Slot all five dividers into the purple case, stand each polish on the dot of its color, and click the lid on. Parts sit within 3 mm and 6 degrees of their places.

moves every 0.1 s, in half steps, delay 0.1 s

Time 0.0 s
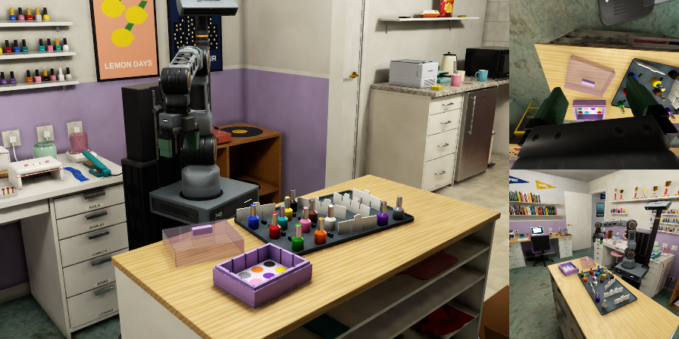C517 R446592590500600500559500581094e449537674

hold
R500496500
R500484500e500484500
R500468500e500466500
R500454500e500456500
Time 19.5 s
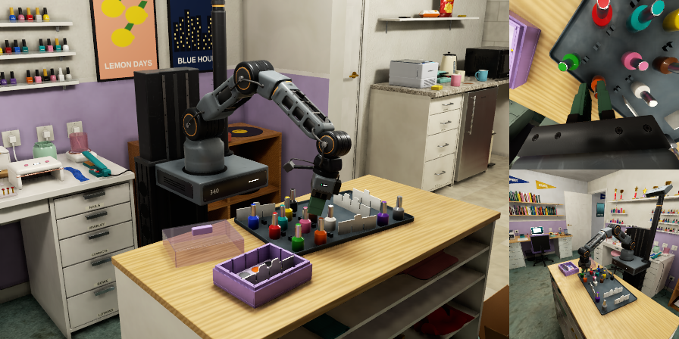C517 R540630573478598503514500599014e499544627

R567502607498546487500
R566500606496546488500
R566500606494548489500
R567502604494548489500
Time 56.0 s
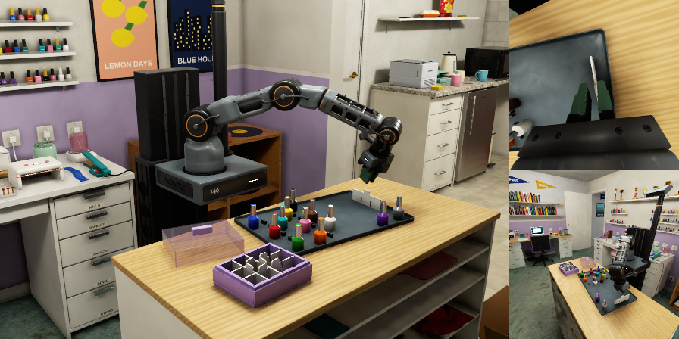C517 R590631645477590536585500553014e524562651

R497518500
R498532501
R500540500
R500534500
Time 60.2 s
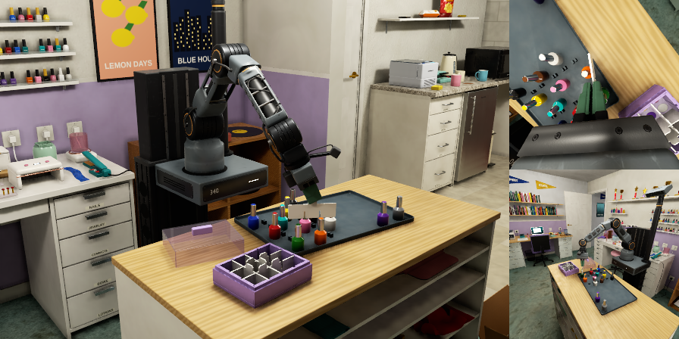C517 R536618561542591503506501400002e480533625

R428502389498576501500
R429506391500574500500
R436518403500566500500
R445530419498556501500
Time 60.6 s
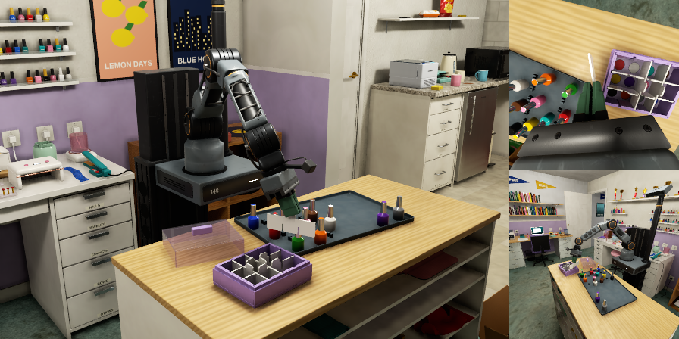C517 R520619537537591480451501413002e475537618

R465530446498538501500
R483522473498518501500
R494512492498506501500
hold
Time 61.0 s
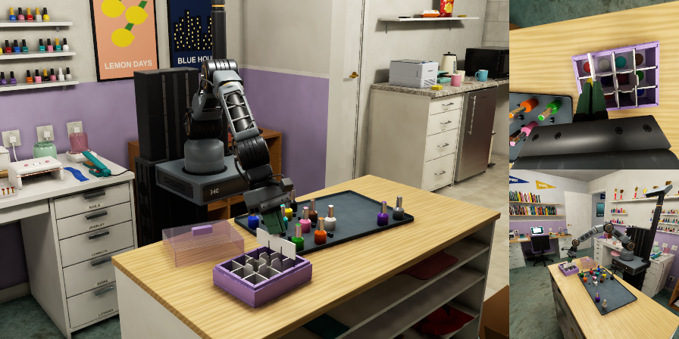C517 R511625525529591470427501431002e474543613

hold
R503500500
hold
R503504500
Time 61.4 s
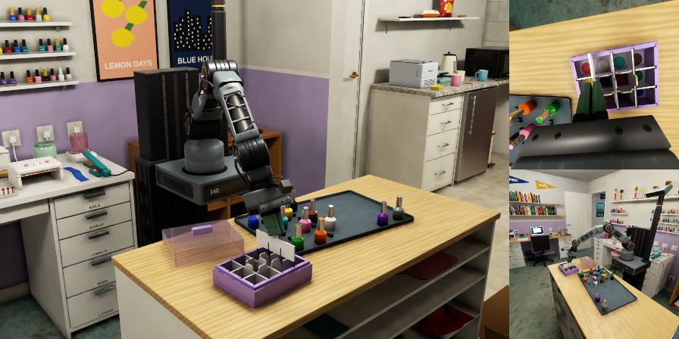C517 R511625525529591469427501432002e474543612

R503508500
R503512500
R502512499
R500512500
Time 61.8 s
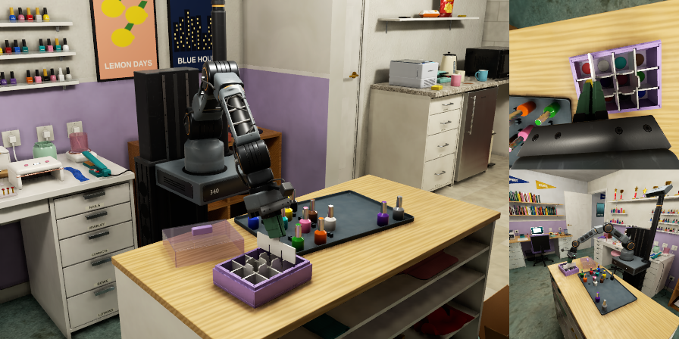C517 R512627525529591470427501432002e474544612

R500510500
R500510500
R500510500
R501512502499500498500
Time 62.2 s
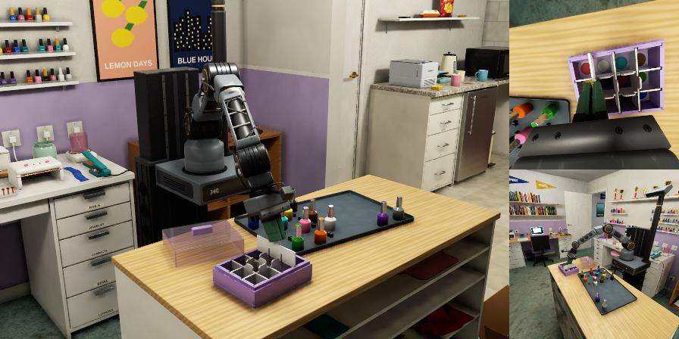C517 R512629525529591470427500432002e474545611

R501514502
R500512500500500500500
R500512500
R500510500
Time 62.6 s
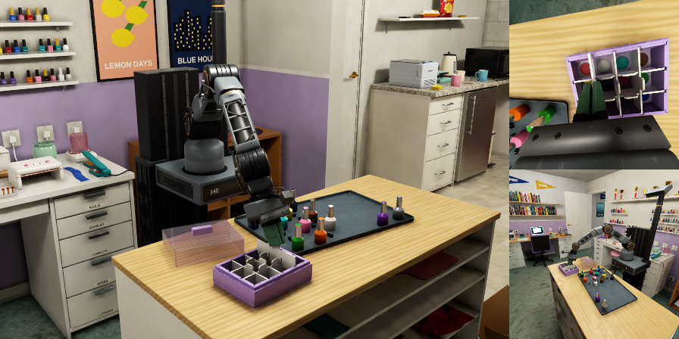C517 R512632525529591469427500432002e475546611

R500510500
R500510500
R501512502
R501512502
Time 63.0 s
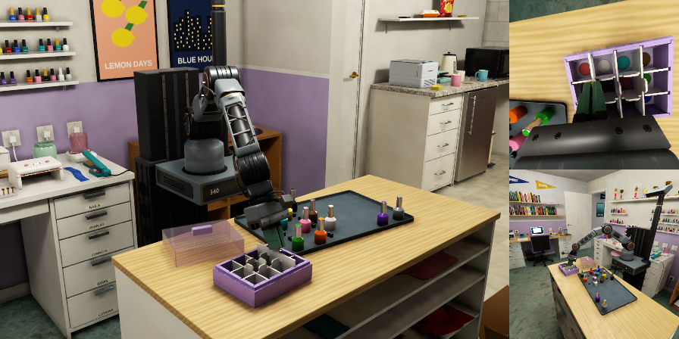C517 R512634525529591469427500432002e475547610

R501512502
R500512500
R500512500
R501512502
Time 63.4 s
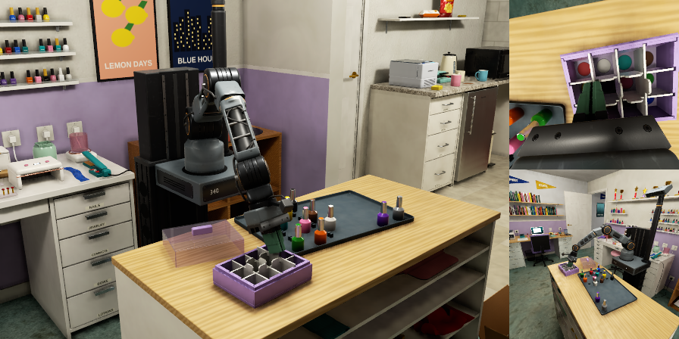C517 R512637525529591469427500432002e475548609

R501510502
R501510502
R501508502
hold
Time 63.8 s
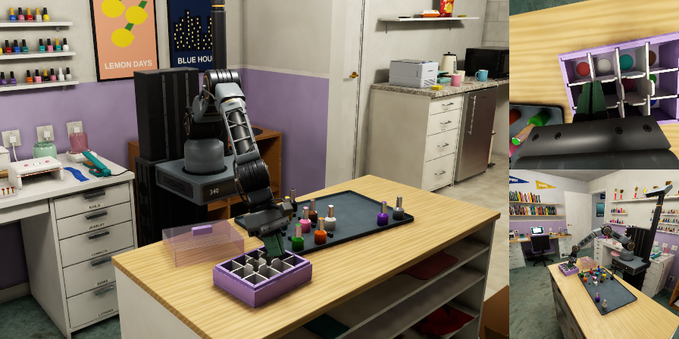C517 R512639525529591469427500432002e475550609

hold
R500500500
hold
hold
hold
R500500500500500500512
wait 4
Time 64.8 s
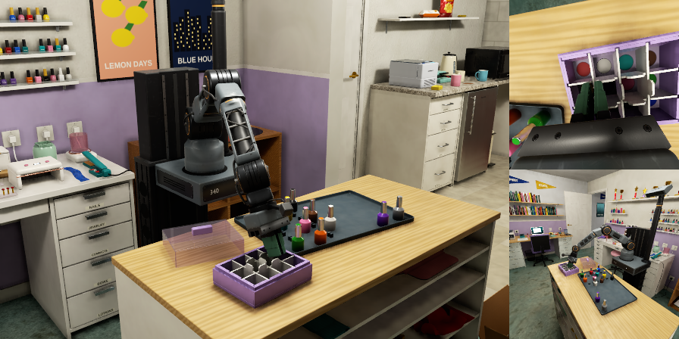C517 R512639525529591469427500431011e475550609

hold
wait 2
R500492500
R501482502
R501470502
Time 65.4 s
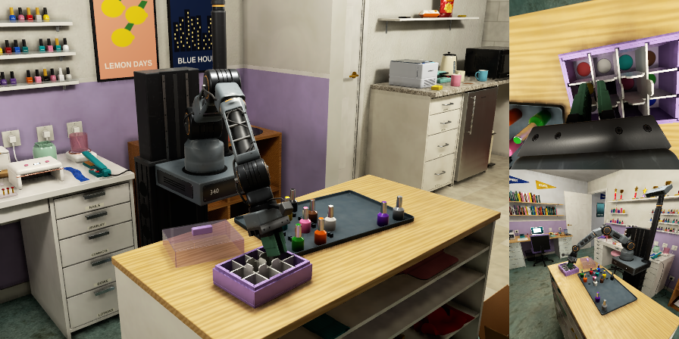C517 R512638525529591469427500432014e475549609

R504464502500498500514
R507472512500494500500
R514486529500488500500
R527492557500476500500
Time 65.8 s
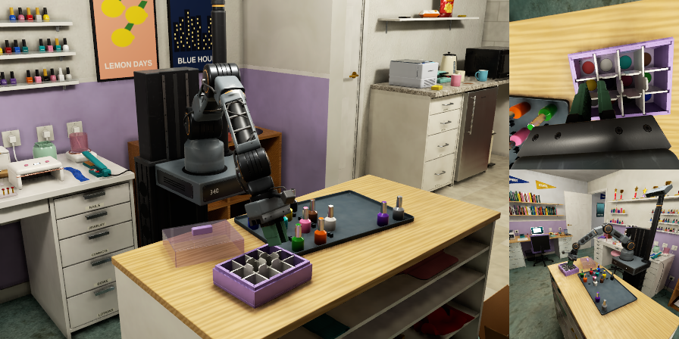C517 R513632527530591470429500429019e475546611

R541490582500464500500
R546488600500456500500
R547488604502454499500
R545490594502458499500
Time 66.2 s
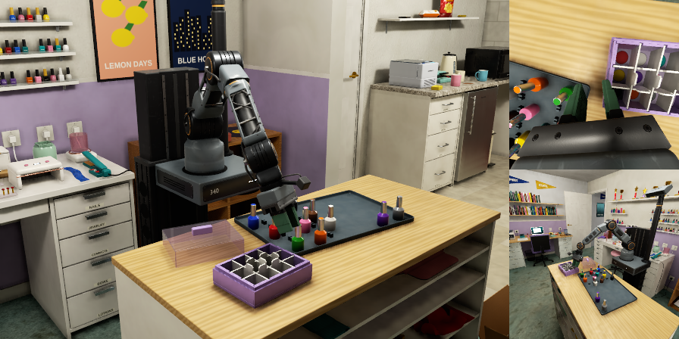C517 R522630545537590479451500413028e476537618

R537492577500464500500
R524494549501476502500
R511496524503488500500
R504500509502496499500
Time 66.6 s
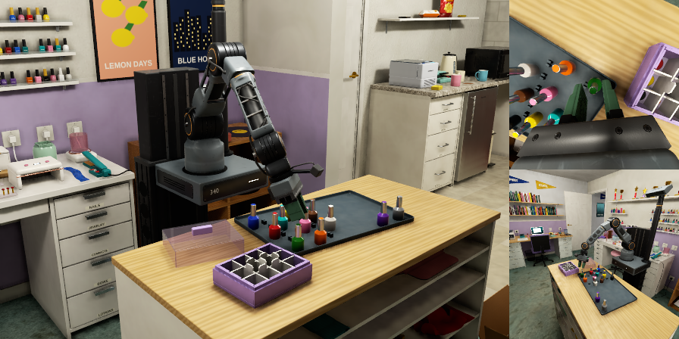C517 R528628559541590488472500404028e478532625

hold
hold
hold
R499508498
R497518500
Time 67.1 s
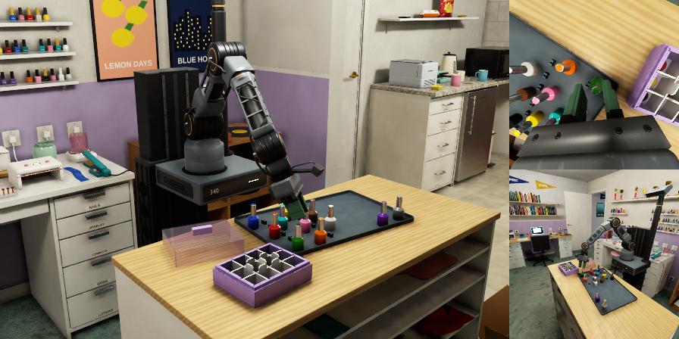C517 R529628560541590489472500404028e478532625

R498530501
R498540501
R500534500
R500522500
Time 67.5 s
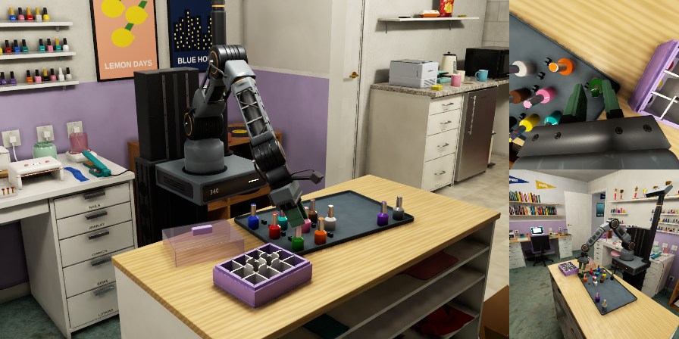C517 R528634560541590489473501404028e479534623

R500508500
hold
hold
R500500500500500500472
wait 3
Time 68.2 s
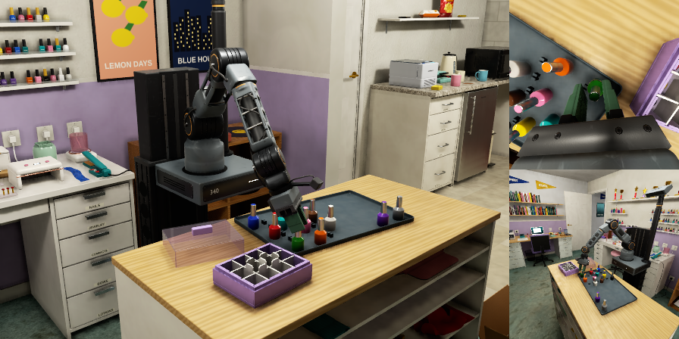C517 R528637560542590489473500404028e480536622

hold
hold
hold
hold
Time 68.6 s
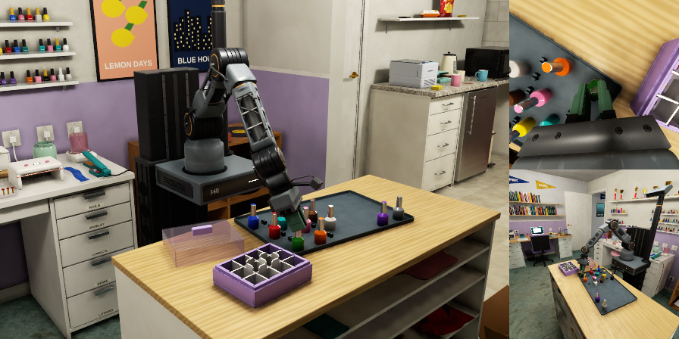C517 R528637560542590489472501404015e480536622

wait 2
R500488500
R500470500
R499438498
R495416494500502500500
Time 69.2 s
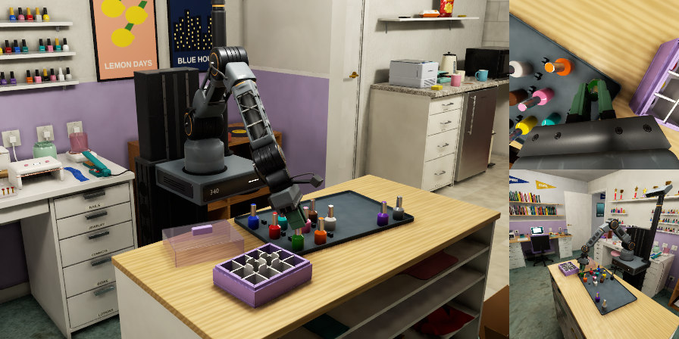C517 R528634560542590489472501404015e479534623

R483426477500508500500
R470450455500514500500
R451476424500520500500
R435494402500528500500
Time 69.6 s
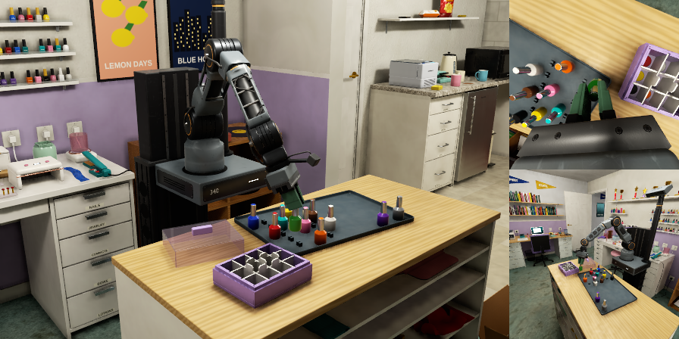C517 R525619555541590486467500406015e475529627

R426502390500532500500
R425500389500532500500
R424500390500534500500
R425502391498534501500
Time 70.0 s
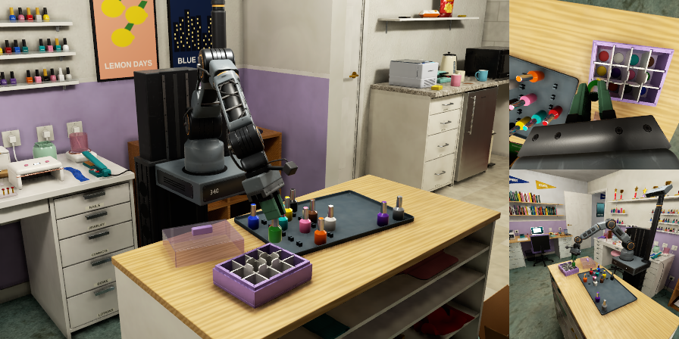C517 R510618533537591478447501415015e471537617

R431502400497530500500
R443502416497526500500
R461500444498518501500
R480500470498508501500
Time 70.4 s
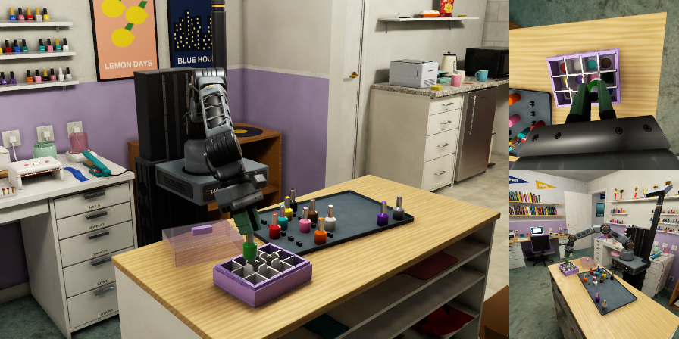C517 R494618511531590471430501429015e466550606

R494500489
hold
hold
R500508500
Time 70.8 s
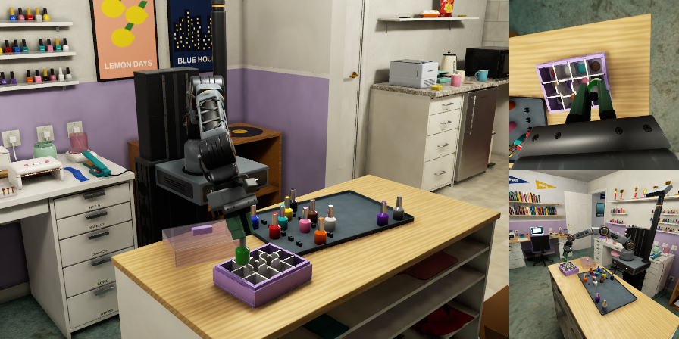C517 R492619508529590469427500432015e465553604

R500520500
R500538500
R500550500
R500552500
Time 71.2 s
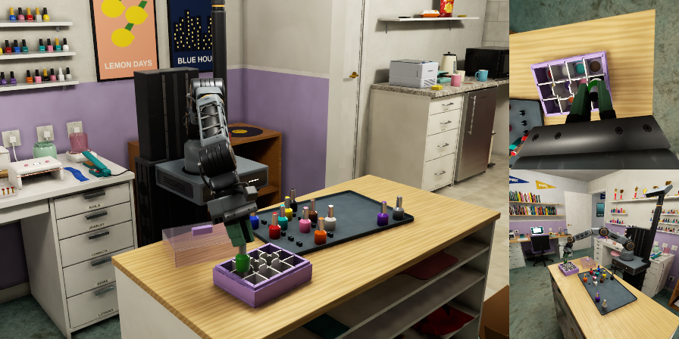C517 R492625508529591469427500432015e465555603

R500550500
R500540500
R500528500
R500512500
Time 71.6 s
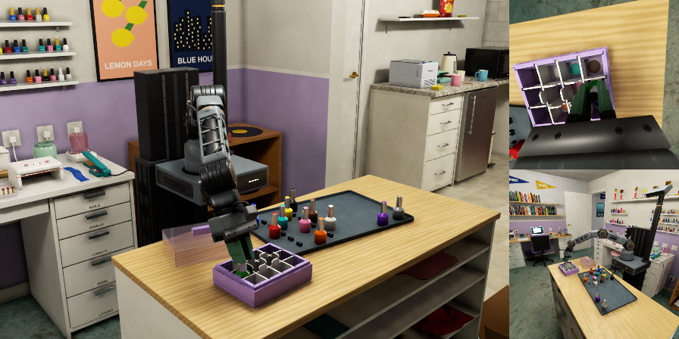C517 R492634507529590469427500432015e466560601

hold
hold
R500500500500502500511
hold
hold
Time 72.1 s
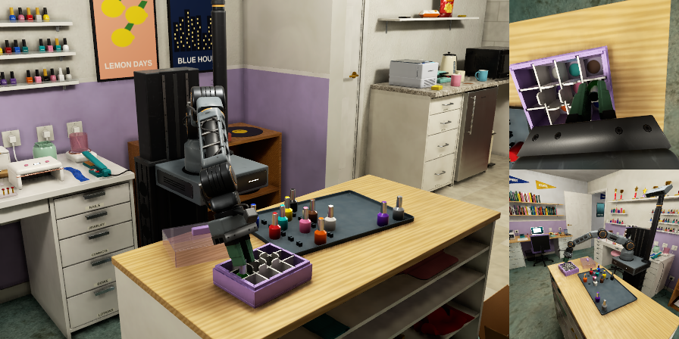C517 R492635507529590469427500432015e466560601

hold
hold
hold
hold
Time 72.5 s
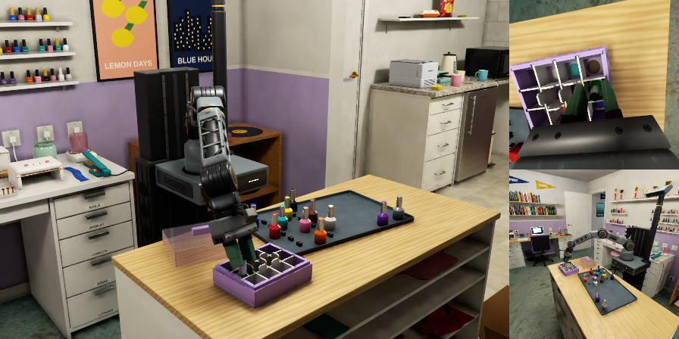C517 R492635507529590469426500432026e466560601

hold
R500488500
R500474500
R501460502
R502456506500498500503
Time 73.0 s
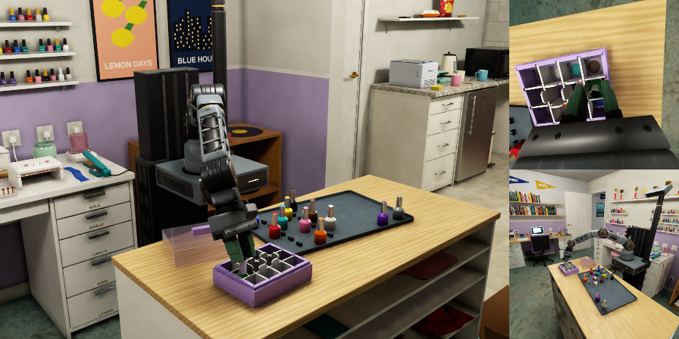C517 R492632507529590469426500432026e466559601

R508472524502492499500
R516490548502486499500
R525500581500476500500
R532500608500470500500
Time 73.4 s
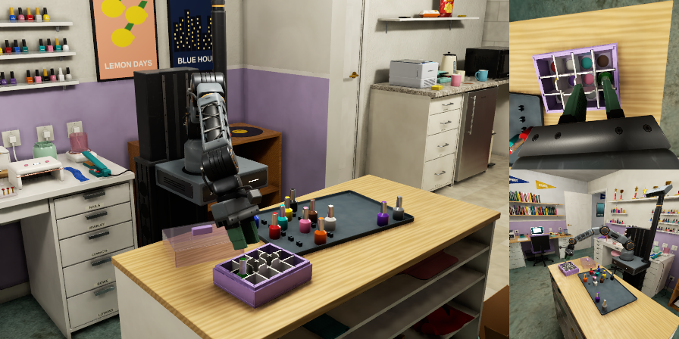C517 R494627515532590471432501427029e466551605

R536502623500466500500
R537502627501464502500
R537502627501464502500
R537502627500464500500
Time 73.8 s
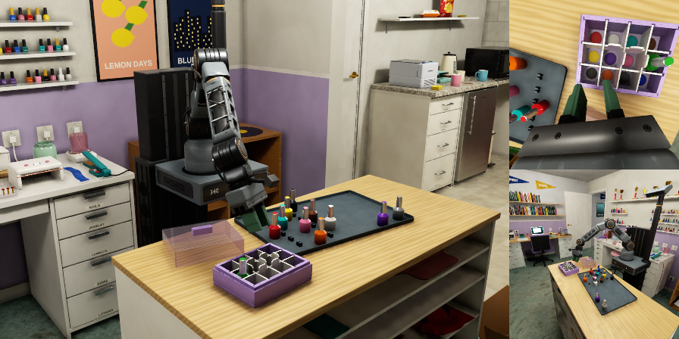C517 R502627541538590480453500412029e467536617

R538504629502462499500
R538504626503462500500
R534502614503466500500
R527500594502472499500
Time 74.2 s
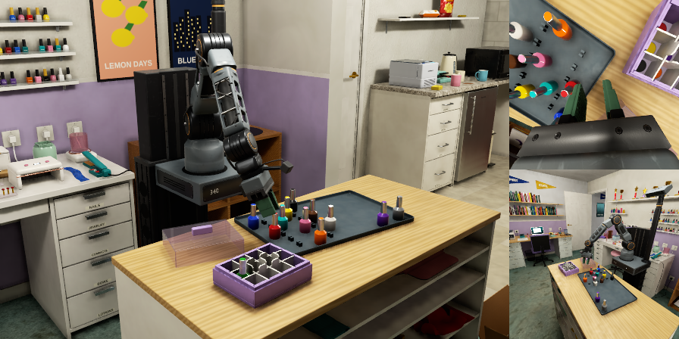C517 R510628568542590490478500402029e469526629

R516502563502482499500
R509502533500490500500
R506500511
R502500503
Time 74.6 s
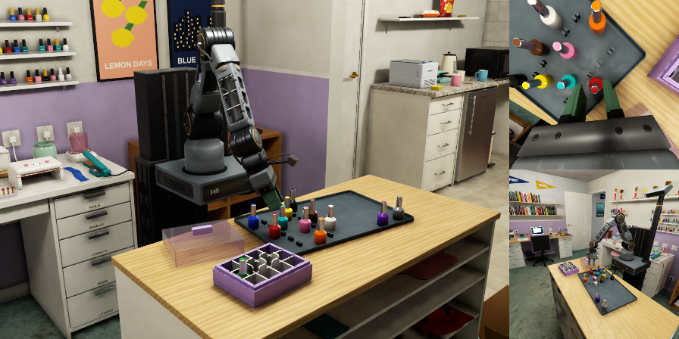C517 R514628580543590495490500401029e470522636

hold
R500500500
hold
R500508500
R500518500
R500530500
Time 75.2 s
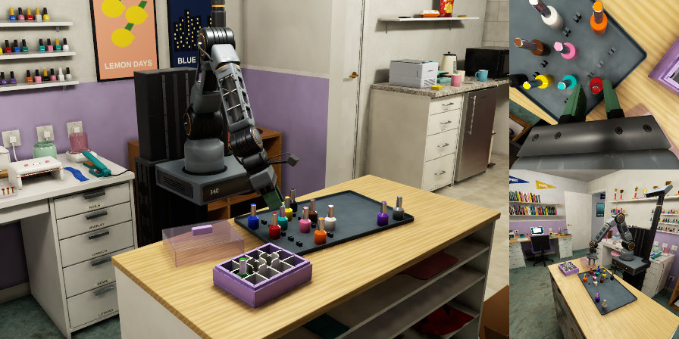C517 R514629580543590495490500401029e470522636

R500538500
R498534501
R498522501
R500510500
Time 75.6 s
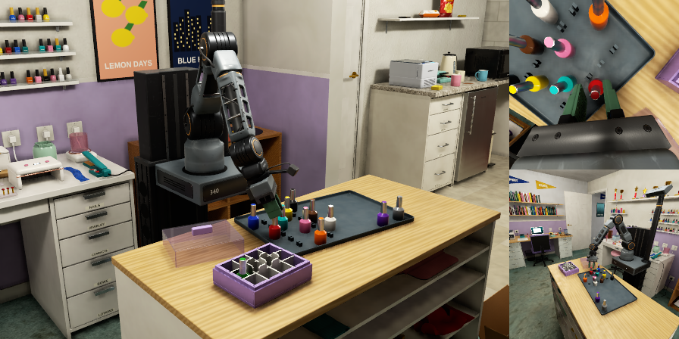C517 R514636580543590496490500401029e472525631

R500504500
hold
R500500500501500502471
hold
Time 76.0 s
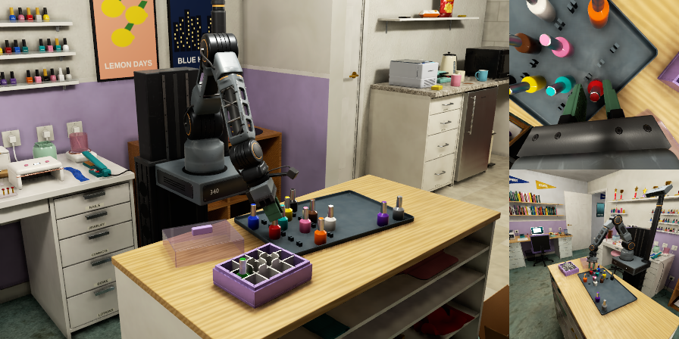C517 R514637580543590495490500401029e472526631

hold
hold
hold
hold
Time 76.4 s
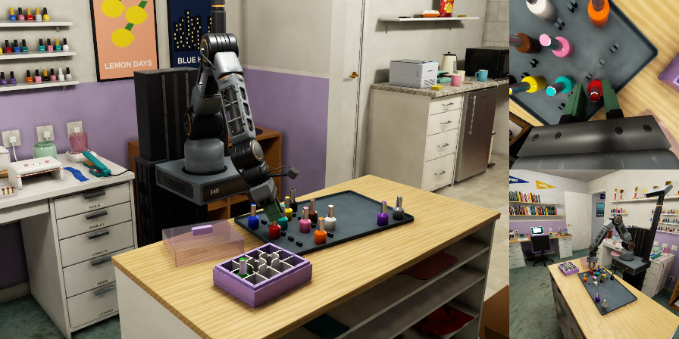C517 R514637580542590496490500401023e472526630

hold
hold
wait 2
R500488500
R499470498
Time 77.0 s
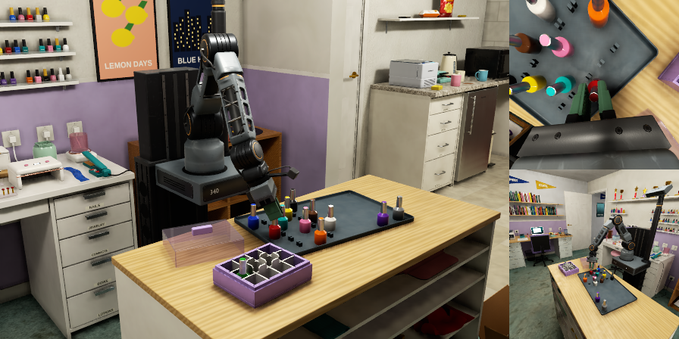C517 R514637580542590496490500401015e472526630

R499440498
R501420494
R503426478500504500500
R507446452502508499500
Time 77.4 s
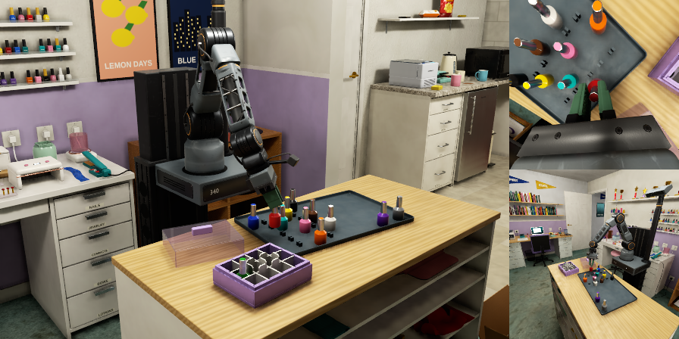C517 R514626580542590496490500401015e470521637

R514472418502514499500
R519492391500520500500
R521502377497522500500
R521502373497524500500
